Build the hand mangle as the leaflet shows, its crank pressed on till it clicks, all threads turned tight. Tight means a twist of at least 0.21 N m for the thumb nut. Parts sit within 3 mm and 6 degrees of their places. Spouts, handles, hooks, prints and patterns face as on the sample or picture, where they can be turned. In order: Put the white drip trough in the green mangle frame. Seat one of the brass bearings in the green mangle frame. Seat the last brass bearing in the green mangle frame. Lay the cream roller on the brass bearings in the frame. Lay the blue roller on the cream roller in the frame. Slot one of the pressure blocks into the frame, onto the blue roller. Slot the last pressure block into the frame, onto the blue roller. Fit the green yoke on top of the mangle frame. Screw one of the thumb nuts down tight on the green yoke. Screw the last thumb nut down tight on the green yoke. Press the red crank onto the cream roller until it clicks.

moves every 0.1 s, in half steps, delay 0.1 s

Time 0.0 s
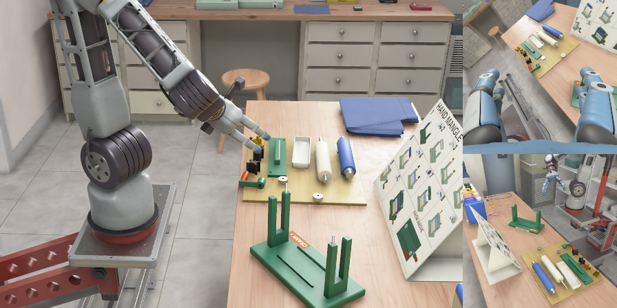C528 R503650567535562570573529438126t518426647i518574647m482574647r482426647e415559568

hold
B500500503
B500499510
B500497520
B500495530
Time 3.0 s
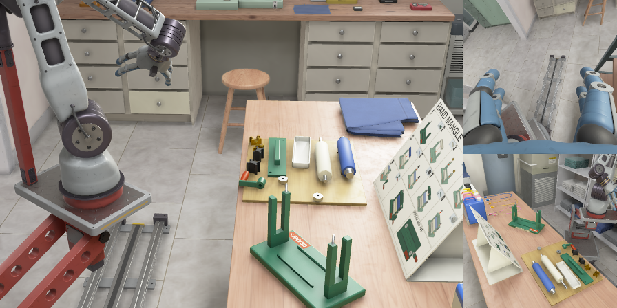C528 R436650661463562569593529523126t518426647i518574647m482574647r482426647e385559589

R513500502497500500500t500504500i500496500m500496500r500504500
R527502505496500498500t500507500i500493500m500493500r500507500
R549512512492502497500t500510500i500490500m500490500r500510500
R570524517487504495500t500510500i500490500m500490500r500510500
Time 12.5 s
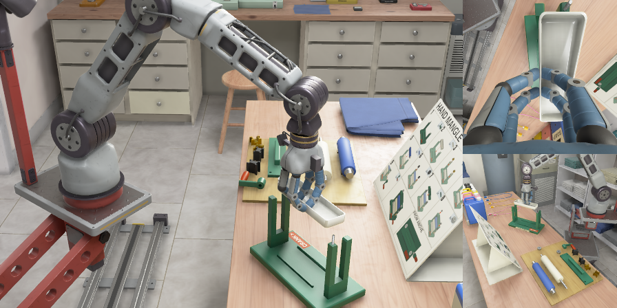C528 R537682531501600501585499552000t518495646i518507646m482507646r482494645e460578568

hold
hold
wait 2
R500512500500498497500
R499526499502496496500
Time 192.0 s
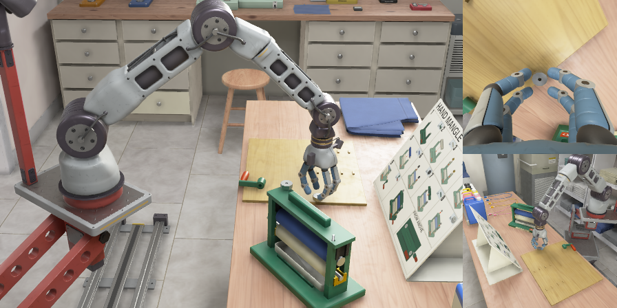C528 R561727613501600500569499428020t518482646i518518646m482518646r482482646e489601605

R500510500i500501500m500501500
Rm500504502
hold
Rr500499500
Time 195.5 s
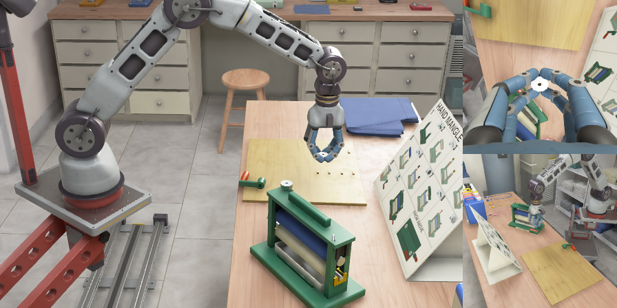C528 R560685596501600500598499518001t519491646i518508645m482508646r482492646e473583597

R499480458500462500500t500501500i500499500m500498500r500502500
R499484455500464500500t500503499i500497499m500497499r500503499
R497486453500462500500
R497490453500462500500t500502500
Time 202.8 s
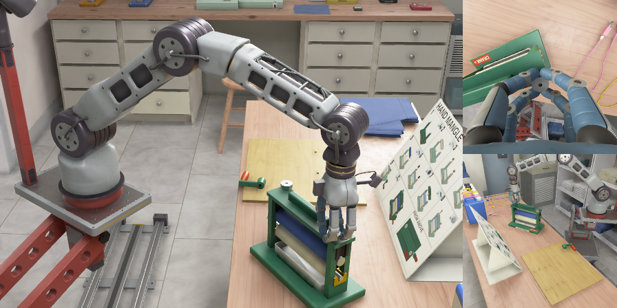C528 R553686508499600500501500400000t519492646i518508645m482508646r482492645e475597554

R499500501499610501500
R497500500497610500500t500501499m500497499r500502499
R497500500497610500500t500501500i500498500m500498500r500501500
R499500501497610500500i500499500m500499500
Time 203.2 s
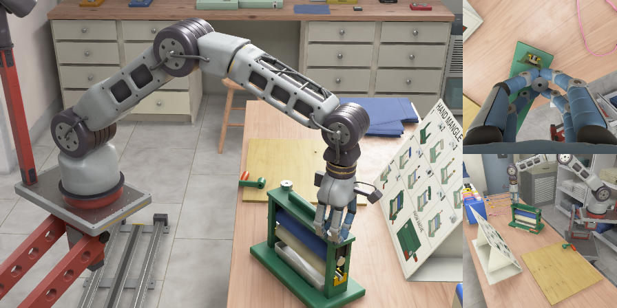C528 R553686508499600500421499439000t519491646i518508646m482508646r482492646e475597554

R500500500497612500500t499500500i500501500r500501500
R500500500497612500500m500501500r500501500
R499502501500602500500r500500499
R499502501500564500500r500499500
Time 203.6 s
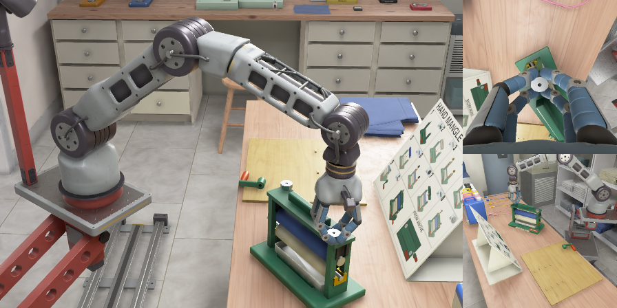C528 R553686508499600499400499507002t518490646i518508646m482508646r482492646e475597554

hold
R500500500i500501501
R500500500500500500500t500501500r500501500
hold
Rt500498500i500503500m500502500r500498500
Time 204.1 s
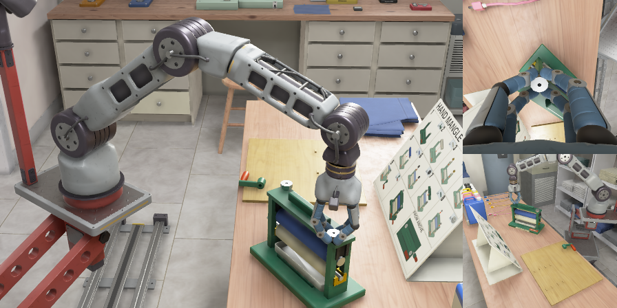C528 R553686508499600500403499525002t518490647i518508646m482508646r482491646e475597554

Rt500495500i500507501m500507501r500494501
Rt500492500i500509501m500509501r500491501
Rt500493500i500508500r500492501
Ri500505500
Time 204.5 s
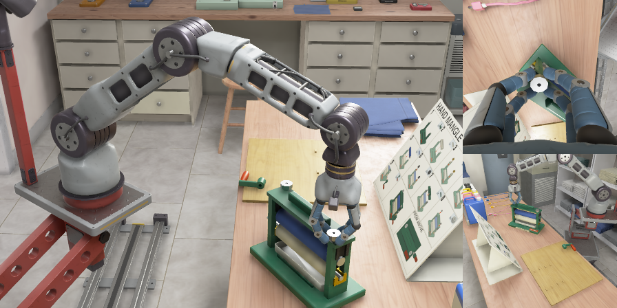C528 R552686508499600500403499525017t518483646i518516647m482516647r482484647e475597554

Ri500502500
hold
hold
R500494500
R501486499500494497500
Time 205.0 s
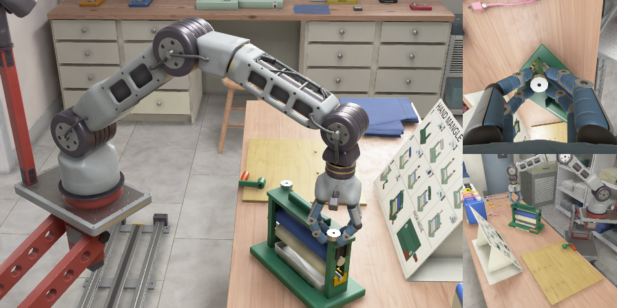C528 R552685508499600500403499525020t518482646i518518647m482518647r482482647e475596554

R501488499500456497500
R500496500500414497500
R501500501501394499500
R500500500500390500500
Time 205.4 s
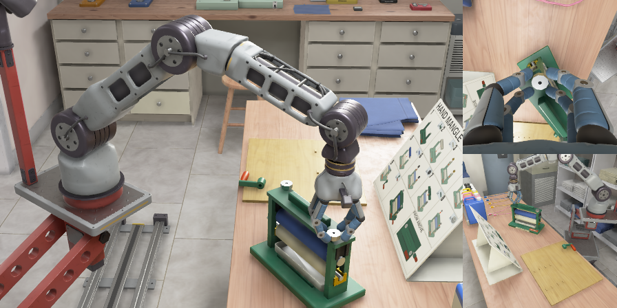C528 R553684508501600500404501473020t518482646i518518647m482518647r482482647e474595554

R500502500500390500500
R500500500500390500500
R500500500500390500500
R500500500500390500500
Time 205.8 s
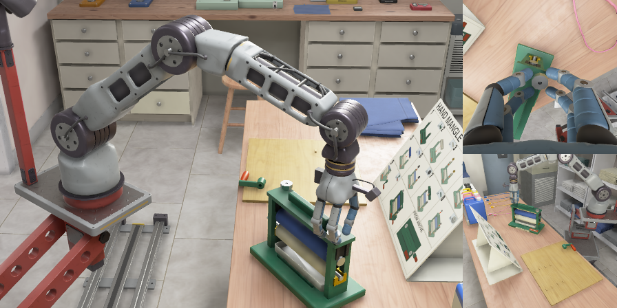C528 R553684508500600500455500411020t518482646i518518647m482518647r482482647e474596554

R500500500500390500500
R500500500500388500500
R500500500500388500500
R500500500500390500500
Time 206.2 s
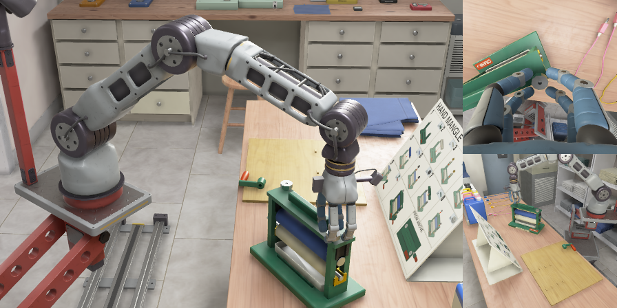C528 R553684508501600499536499407020t518482646i518518647m482518647r482482647e474595555

R500500500500390500500
R500500500501390501500
R500500500501390501500
R500500500500390500500
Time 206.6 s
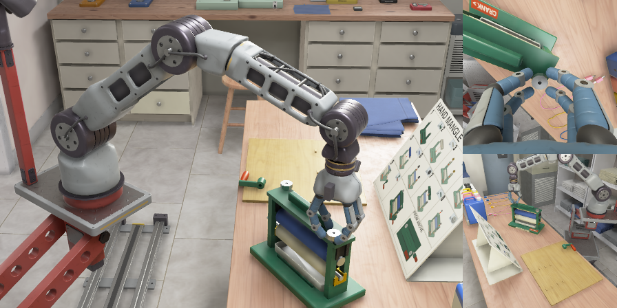C528 R553684508500600500593500463020t518482646i518518647m482518647r482482647e474596554

R500498500500390500500
R500500500500390500500
R500500500500390500500
R500500500500390500500
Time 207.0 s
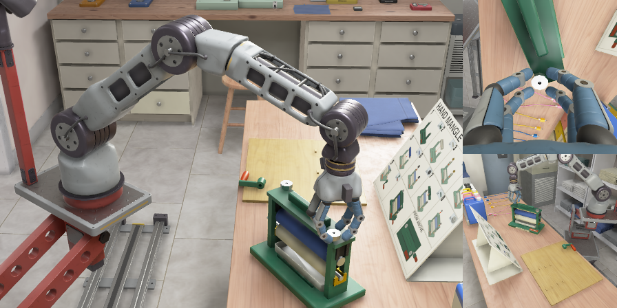C528 R553684508501600499590500543020t518482646i518518647m482518647r482482647e474595555

R500500500500390500500
R500500500500388500500
R500500500500388500500
R500500500500390500500
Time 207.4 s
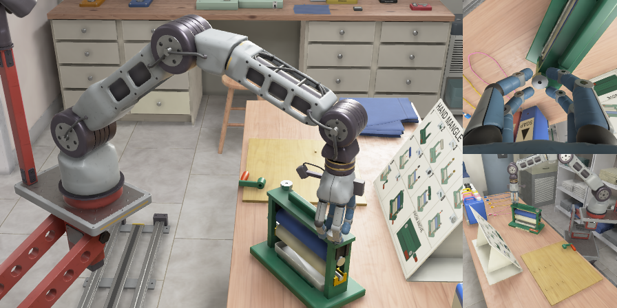C528 R553684508501600499529500596020t518482646i518518647m482518647r482482647e474595555

R500500500500390500500
R500500500500390500500
R500500500500390500500
R500500500500398500500
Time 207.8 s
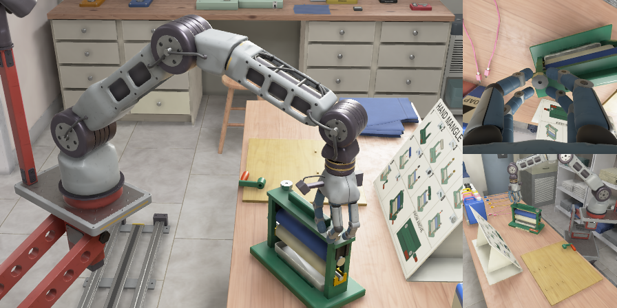C528 R553684508501600500449501586020t518482646i518518647m482518647r482482647e474595554

R500500500500436500500
R500500500500476500500
hold
hold
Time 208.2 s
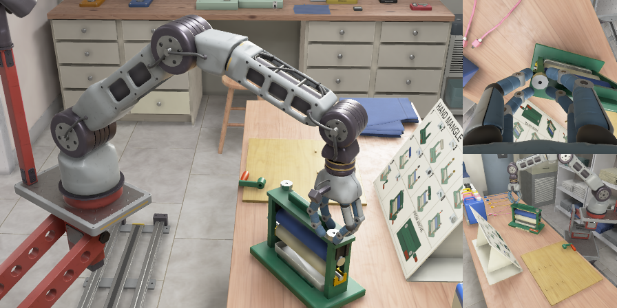C528 R553684508501600500426501568020t518482646i518518647m482518647r482482647e474595554

R500502500t500501500i500498500m500497499r500502500
R499506501t500504500i500495500m500494499r500505500
R499506501i500495500r500505500
R500504500t500504500i500495500m500495500r500506500
Rt500504500i500496500
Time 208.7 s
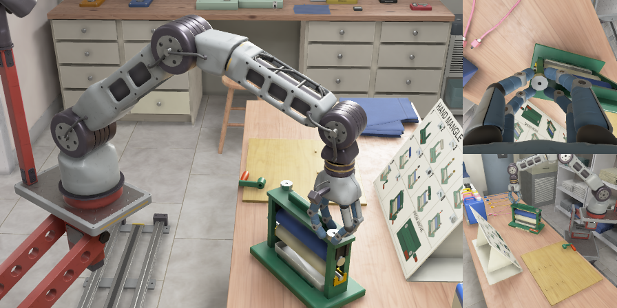C528 R553685508501600500427501568013t518485646i518514647m482513646r482486647e474596554

R500502500500508500500t500504499i500494498m500495498r500506498
R500500500500546500500t500513495i500481491m500481491r500519491
R500500500500588500500t500517491i500475486m500474486r500525486
R500498500500606500500t500516492i500477487m500477488r500523487
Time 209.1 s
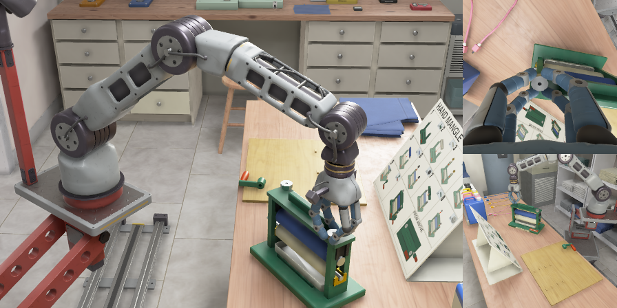C528 R553686508501600500453500588000t519493644i518505644m482504643r482495644e474596554

R500496500500610500500i500481489m500481490r500520489
R500496500500610500500t499510495i500483491m500483491r500518490
R499496499500610500500t499508497i500485493m500486493r500516492
R499496499500610500500t499506498i500489495m500490495r500512494
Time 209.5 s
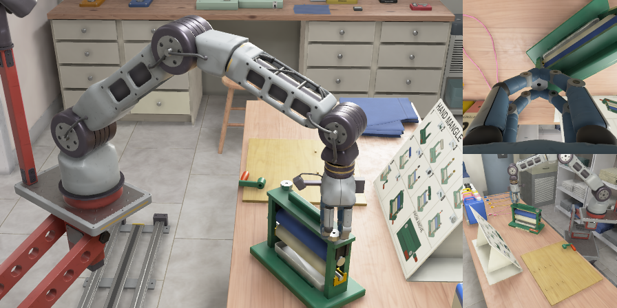C528 R553686508501600500533500594000t519495644i518504644m482504644r482495644e474596554

R499496499501610501500t499504499i500491496m500492497r500510496
R499498499501612501500t499502499i500494497m500495498r500506497
R497498500500612500500t499501500i500497499m500498499r500504499
R499498501499610501500t499500500i500499499m500499499r500502499
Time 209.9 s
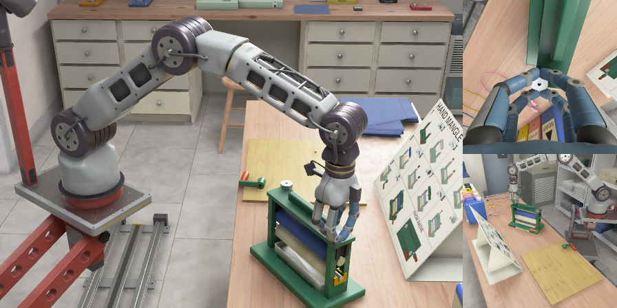C528 R553685508501600500588499548000t519494645i518506645m482505645r482494645e474596554

R499498501500610500500t499499501i500499500m500501500r500501500
R499500501500610500500t499499501i500500499r500499500
R499500501500610500500t499498501i500501500m500501501
R500500500500610500500i500501500r500498500
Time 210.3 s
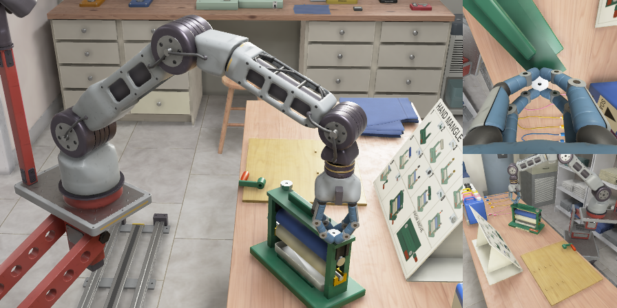C528 R553685508501600499591499459000t519493646i518507645m482507645r482493645e474596554

R500500500500610500500m500502501
R500500500500612500500
R500500503500612500500i500501501r500499501
R501500501500610500500
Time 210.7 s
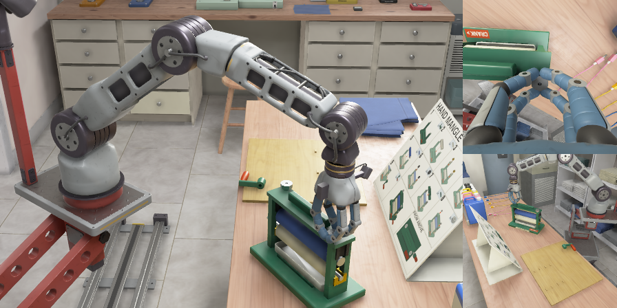C528 R553685508500600499531499405000t519492646i518508646m482508646r482492645e474596554

R500500500500610500500r500499501
R500500500500610500500t500499500i500501500
R500500500500610500500
R500500500500610500500r500499500
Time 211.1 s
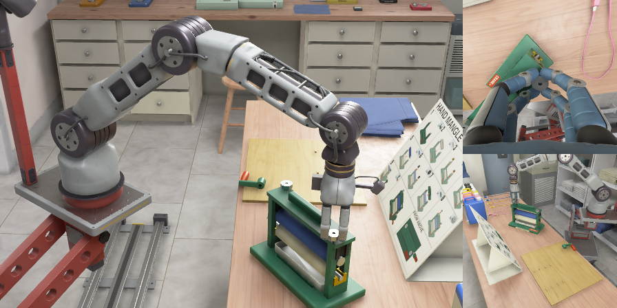C528 R553685508500600500461500408001t519491646i518508646m482508646r482492646e474596554

R500500500500612500500
R500502500500612500500
R500500500500610500500
R500500500500610500500
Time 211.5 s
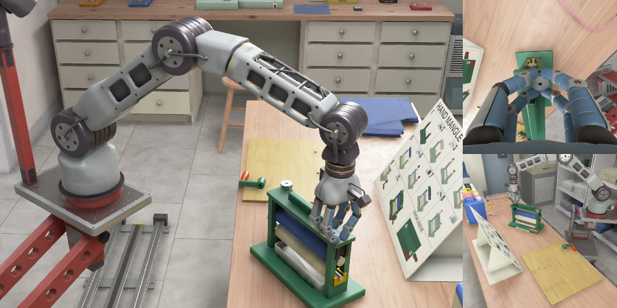C528 R553685508501600500405501467002t519491646i518508646m482508646r482492646e474596554

R499500501499602501500
R499500501499564501500
R500500500500524500500
hold
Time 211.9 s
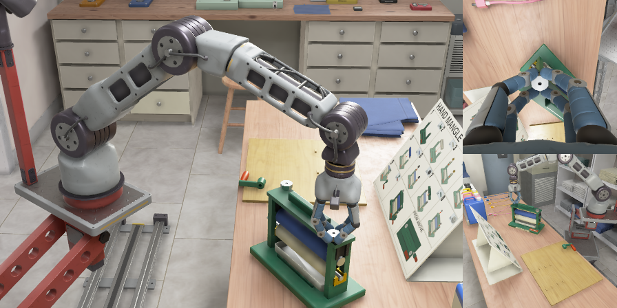C528 R553685508500600500403500526002t519490646i518509646m482508646r482491646e474596554

hold
Rm500501500r500499500
Rt500498500i500503500m500503500r500497500
Rt500494501i500506501m500507501r500494501
Rt500492501i500509501m500509501r500492501
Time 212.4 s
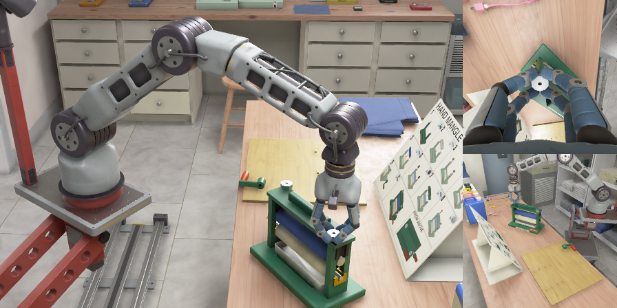C528 R553685508501600500403501526006t519488646i518511646m482511646r482489646e474596554

Ri500508501r500493501
hold
Ri500502500r500498500
hold
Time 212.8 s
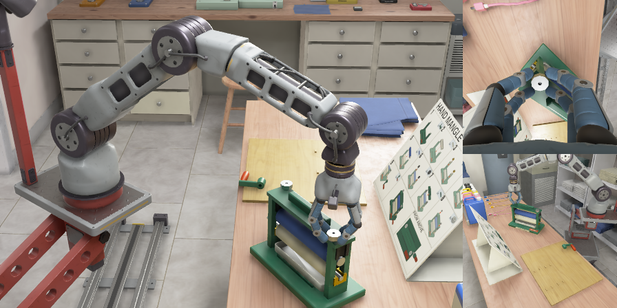C528 R553685508500600500403500526020t519482647i518518647m482518647r482482647e474596554

hold
R500496500
R500492500500494500500
R500492500500456500500
R500496500500412500500
R500500500500392500500
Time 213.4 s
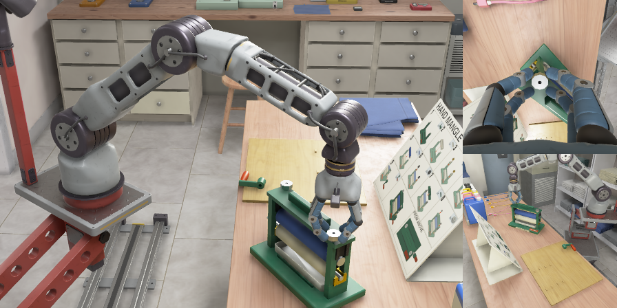C528 R553684508500600500400500504020t519482647i518518647m482518647r482482647e474596554

R500500500500390500500
R500500500500390500500
R500500500500390500500
R500500500500390500500
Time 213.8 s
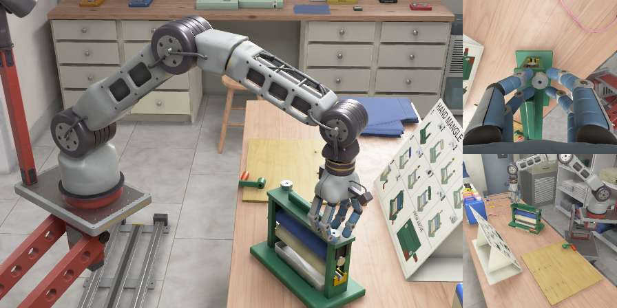C528 R553684508500600500430500429020t519482647i518518647m482518647r482482647e474596555

R500500500501390499500
R500500500501390499500
R500500500500390500500
R500500500500390500500
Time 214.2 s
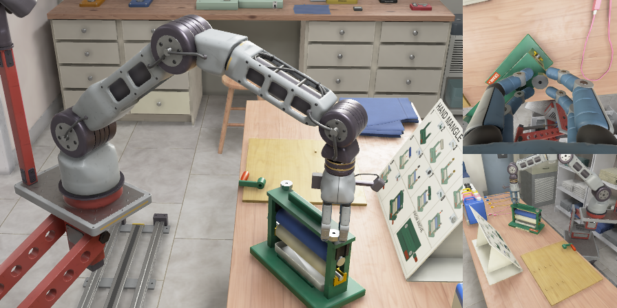C528 R553684508501600500505500400020t519482647i518518647m482518647r482482647e474595555

R500500500500388500500
R500500500500388500500
R500500500500390500500
R500500500500390500500
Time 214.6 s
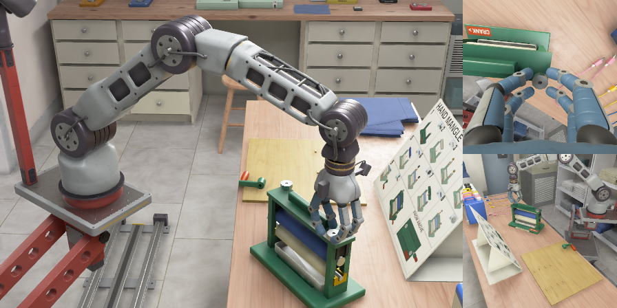C528 R553684508501600500577499436020t519482647i518518647m482518647r482482647e474595555

R500500500500390500500
R500500500500390500500
R500500500500390500500
R500500500500390500500
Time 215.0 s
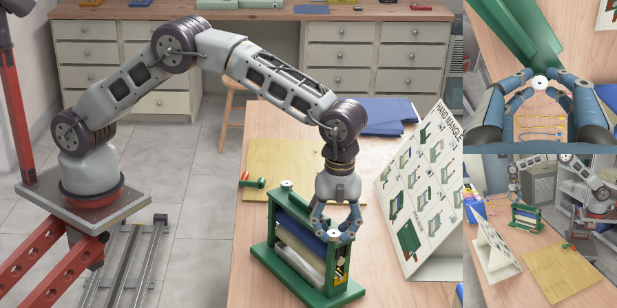C528 R553684508501600500597499524020t519482647i518518647m482518647r482482647e474595555

R500500500500390500500
R500500500500388500500
R500500500500388500500
R500500500500390500500
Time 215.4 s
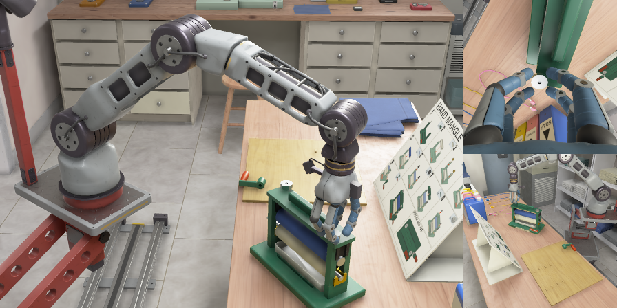C528 R553684508501600500548500588020t519482647i518518647m482518647r482482647e474595555

R500500500500390500500
R500500500500390500500
R500500500500390500500
R500500500500390500500
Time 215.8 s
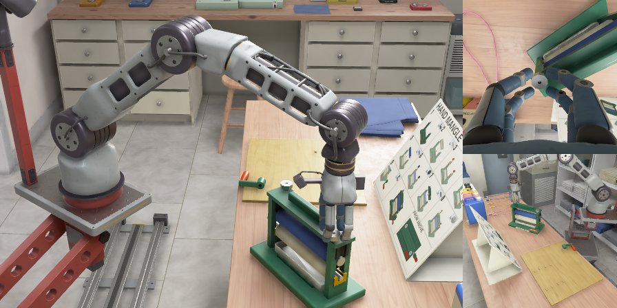C528 R553684508501600500478500598020t519482647i518518647m482518647r482482647e474595554

R500500500500396500500
R500500500500436500500
R500500500500478500500
hold
